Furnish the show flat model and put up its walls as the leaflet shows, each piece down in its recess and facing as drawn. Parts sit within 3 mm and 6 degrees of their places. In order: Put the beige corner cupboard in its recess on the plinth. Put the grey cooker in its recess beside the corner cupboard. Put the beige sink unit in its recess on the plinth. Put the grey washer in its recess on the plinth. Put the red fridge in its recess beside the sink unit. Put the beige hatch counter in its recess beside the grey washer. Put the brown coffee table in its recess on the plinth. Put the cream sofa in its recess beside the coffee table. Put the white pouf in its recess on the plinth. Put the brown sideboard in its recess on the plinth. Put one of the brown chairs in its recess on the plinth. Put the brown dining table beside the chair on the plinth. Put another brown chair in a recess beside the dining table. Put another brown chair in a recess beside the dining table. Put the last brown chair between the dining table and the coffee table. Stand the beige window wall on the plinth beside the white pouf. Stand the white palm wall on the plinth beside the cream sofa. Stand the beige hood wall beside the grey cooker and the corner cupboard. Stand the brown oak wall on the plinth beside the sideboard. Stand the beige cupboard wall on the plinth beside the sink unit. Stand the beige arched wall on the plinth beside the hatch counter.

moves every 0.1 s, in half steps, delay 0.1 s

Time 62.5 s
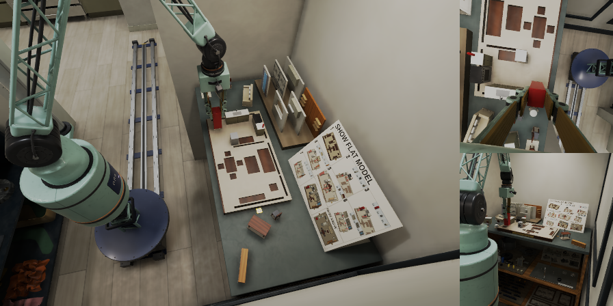C557 R478701439500600498402500480039e418520408

R500512522
R500510511
R501506503
R500504500
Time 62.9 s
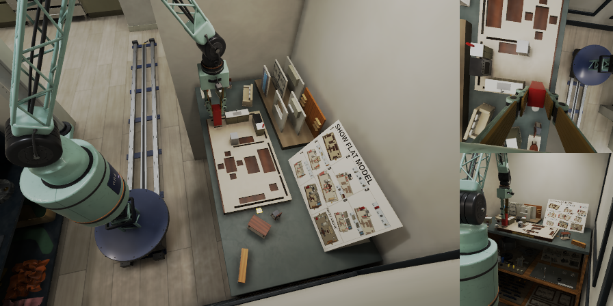C557 R478703443500600499402500480039e419522410

hold
hold
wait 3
R499500502498500499500
R499502502
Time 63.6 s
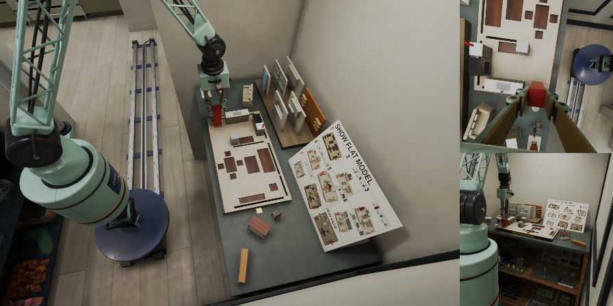C557 R478704443500600500402500480039e419522410

R499506502
R500508500
R500508500
R500506500
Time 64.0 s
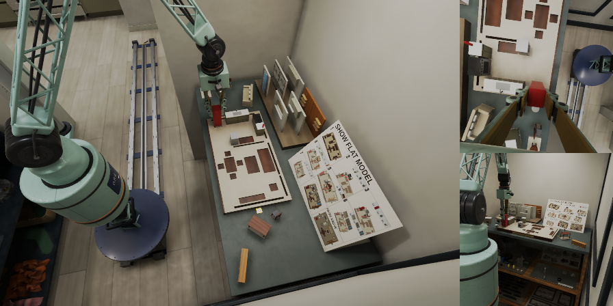C557 R478705443500600499402500479039e420523411

R500506500
R500506500
hold
hold
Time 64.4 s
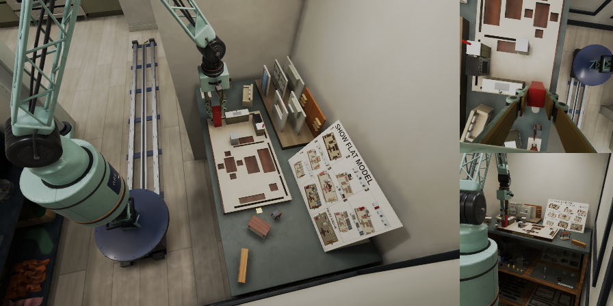C557 R478706443500600499402500479039e421524411

hold
R500500500501500498510
R500500500500500500509
hold
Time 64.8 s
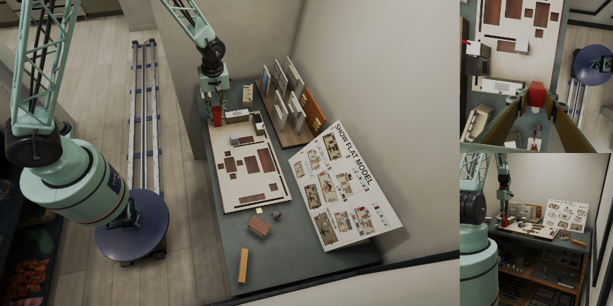C557 R478706443500600499402500479047e421523411

hold
R498500499
hold
hold
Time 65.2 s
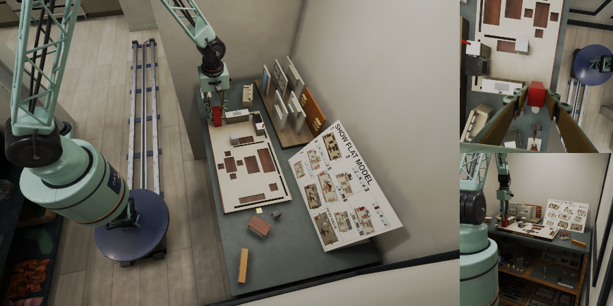C557 R478706443500600499402500479048e421523411

hold
R500482500
R501462503
R500436511
R502426527500498500506
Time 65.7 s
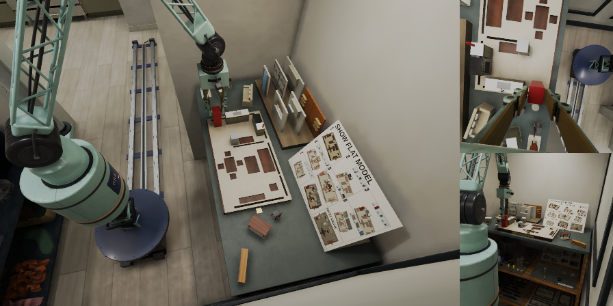C557 R478699444500600499402500480048e417520409

R502430557500496500500
R502448588500494500500
R506482611499490502500
R505510617499484502500
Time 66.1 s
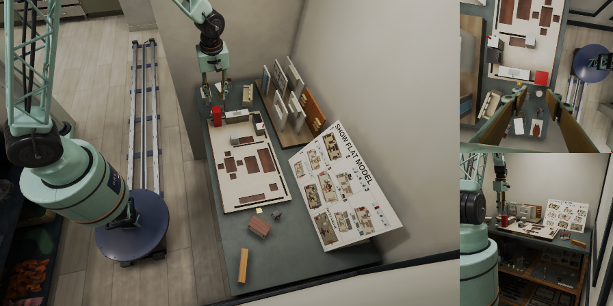C557 R478688459501600499403501475054e411518414

R505534617502482501500
R504546614502480501500
R504552610504482500500
R505556608504482500500
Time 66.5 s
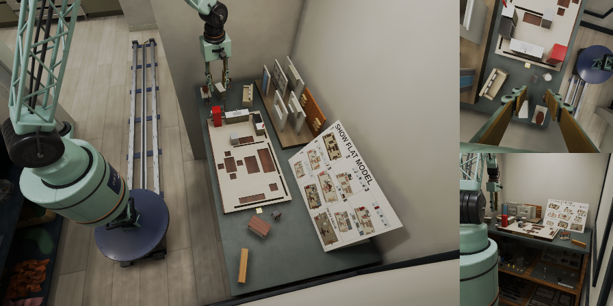C557 R480696482500600498407499463054e415529430

R502556598504484500500
R502554588504488500500
R503550566505492498500
R503542545
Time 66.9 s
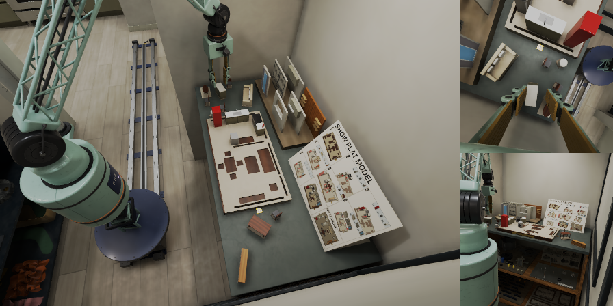C557 R480706500499600498411498455054e419540443

R501532524
R502526512
R500518504
R499512502
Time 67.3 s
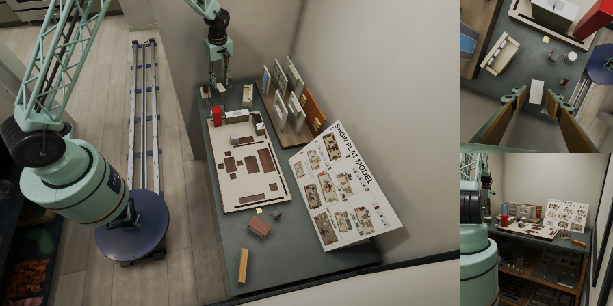C557 R480712504500600499411500455054e421544446

hold
hold
hold
hold
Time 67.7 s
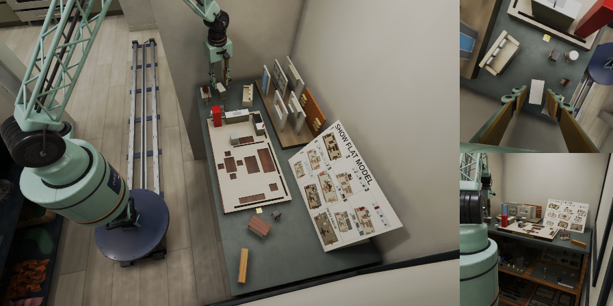C557 R480712503500600500411500455054e421544446

hold
R500520500
R500540500
R499550502
R497540501
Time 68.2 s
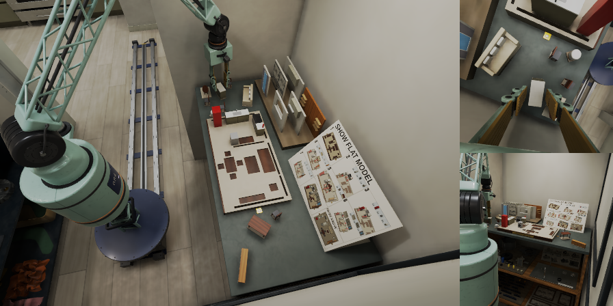C557 R480718504500600500411500455054e422546447

R497526501
R500516500
R500506500
hold
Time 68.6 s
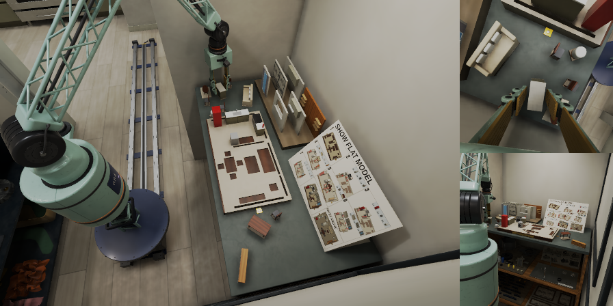C557 R480723504500600500411500455054e424549449

hold
R500500500500500500474
hold
hold
hold
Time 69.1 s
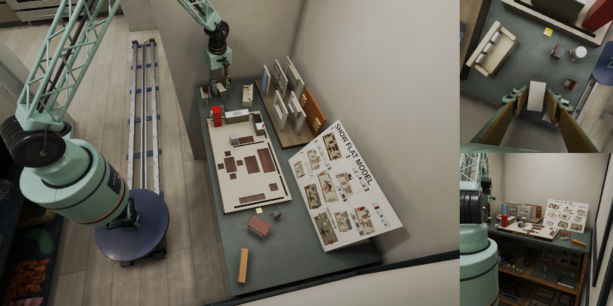C557 R480723504500600500411500455039e424549449

hold
hold
hold
R500500500500500500490
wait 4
R500484494
R504466486
R506442474
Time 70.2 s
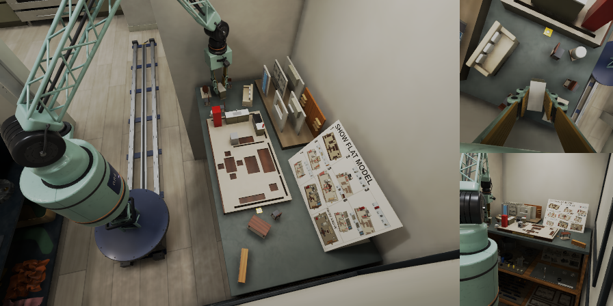C557 R480721503500600500411500455036e423547448

R508426464
R512414451499496502500
R519410439499488502500
R528424423497472503500
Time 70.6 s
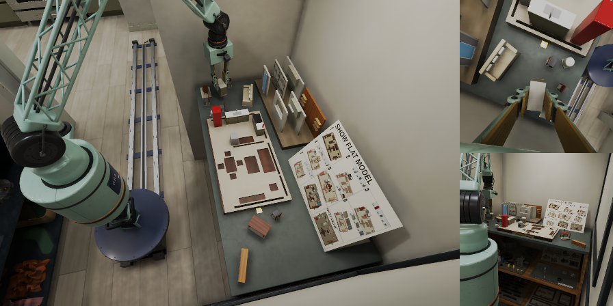C557 R482706495501600501412501453036e419536437

R536444409495458502500
R542466398496450500500
R545480393496446498500
R545488391496444498500
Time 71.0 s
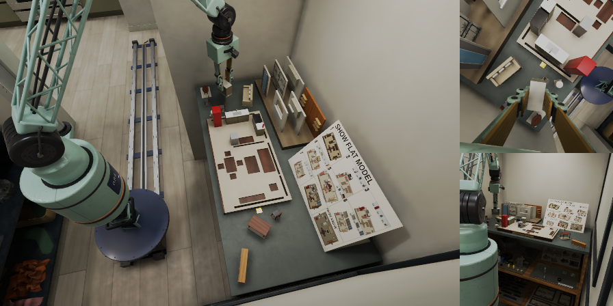C557 R488696479501600500426501432036e420530426

R547488392496444498500
R547486392496444498500
R547486392497444497500
R545484391495444496500
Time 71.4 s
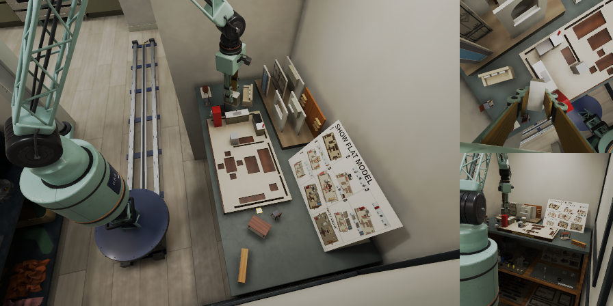C557 R499693454501600501464501407036e424525410

R546486394495446496500
R546488394497446497500
R546494396497448497500
R540520404497458497500
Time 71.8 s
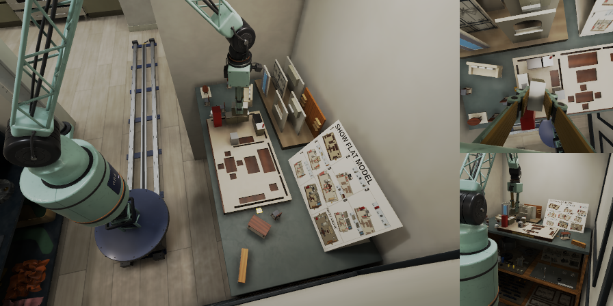C557 R508690432503600502502502400036e427523397

R532556422496470498500
R523582449
R513588473496496498500
R504574491497500497500
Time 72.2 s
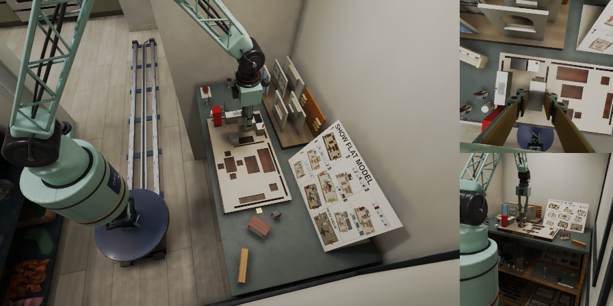C557 R514701418502600502520501402036e438530393

R502558496
R500536500
R500524500
R497516501
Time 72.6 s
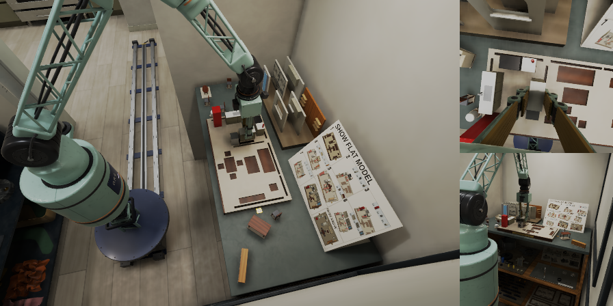C557 R515712417504600501521500402036e442535395

R500512500
hold
hold
hold
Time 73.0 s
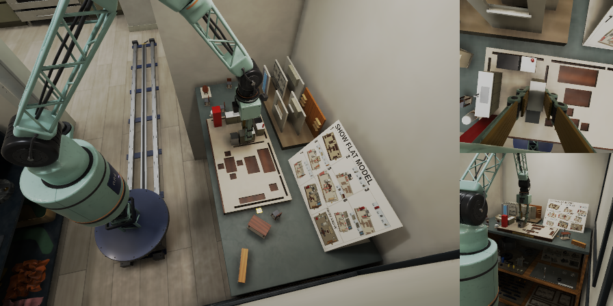C557 R515714417504600501521500402036e443536395

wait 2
R499500502
R498502504
R498504504
R499506502
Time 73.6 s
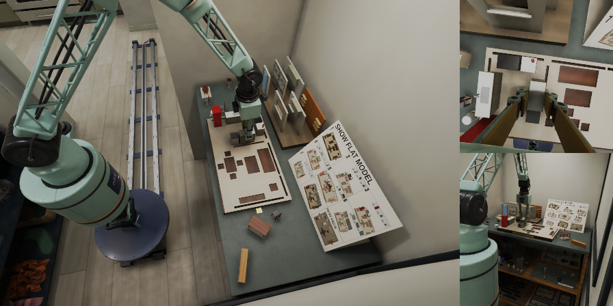C557 R515715417504600501521500402036e443536395

R498506499
R498506499
R498504499
R500504500499500502500
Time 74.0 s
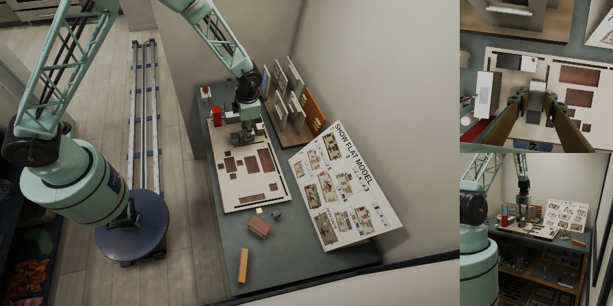C557 R514716417504600501521500402036e444537395

R502506501498500504500
R504508502500500506500
R504506502500500506500
R502504501
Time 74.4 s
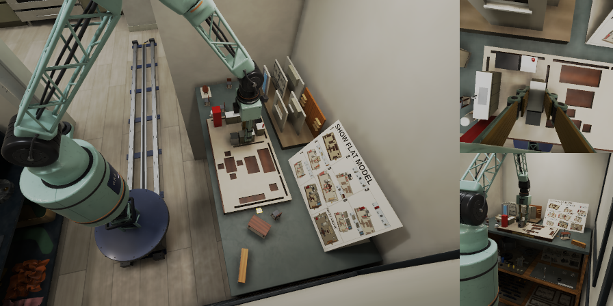C557 R515717417501600500521500402036e446539396

R500500500
hold
hold
R500500500500500500511
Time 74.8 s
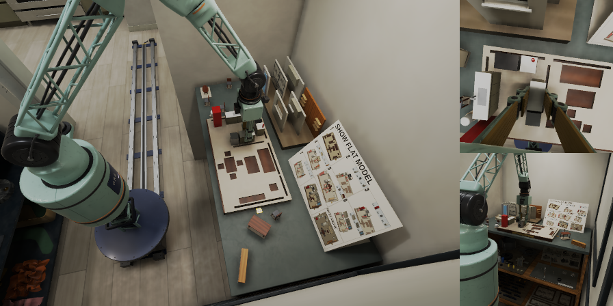C557 R515717417501600500521500402036e446539396

hold
R500500500500500500500
hold
hold
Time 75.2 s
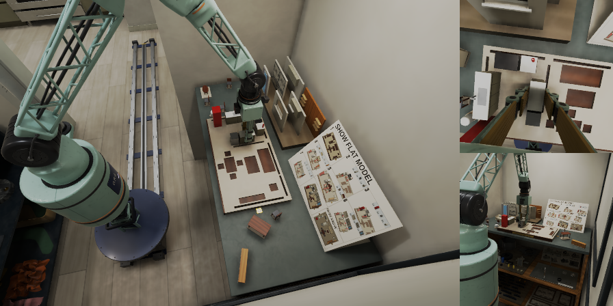C557 R515717417500600500521500402047e446539396

hold
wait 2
R500484500
R500466500
R499440502
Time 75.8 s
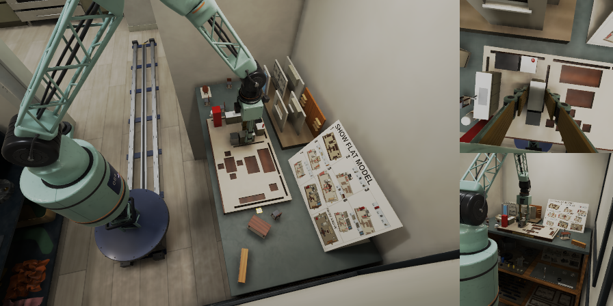C557 R515714417501600500521500402047e444537395

R495426507500500500505
R489408517499502502500
R481404531499508502500
R466426555498522504500
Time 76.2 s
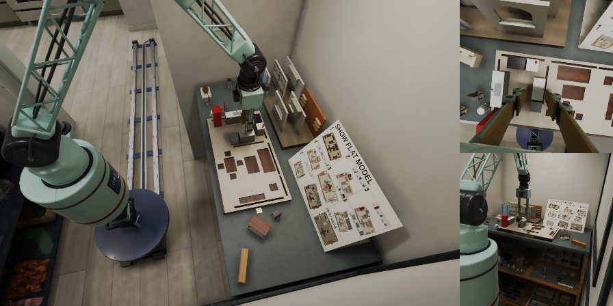C557 R513697421501600500518500402052e434528394

R451456577500534506500
R443484591500544506500
R438498596500552506500
R436504597501556507500
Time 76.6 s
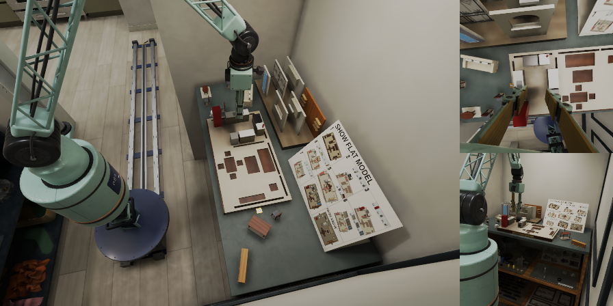C557 R502691438499600500489499401052e426524403

R438506598503556508500
R437504595506554507500
R436506597506554507500
R436506597506554507500
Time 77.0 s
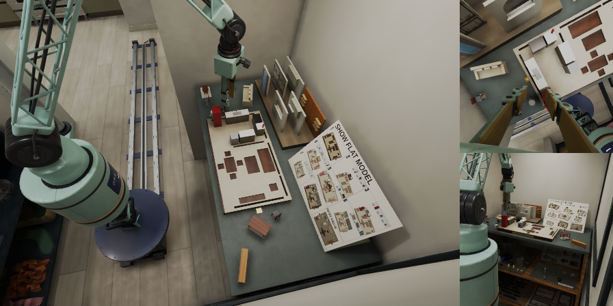C557 R489692457496600502451500413052e421524413

R438504598506554507500
R437504599507556505500
R438504598507556505500
R438504598508556506500
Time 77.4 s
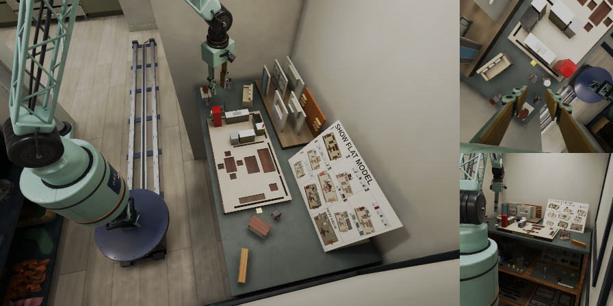C557 R478692474495600505425500434052e416524420

R438504598509554504500
R438510598509552504500
R439520594507546503500
R452548580507534503500
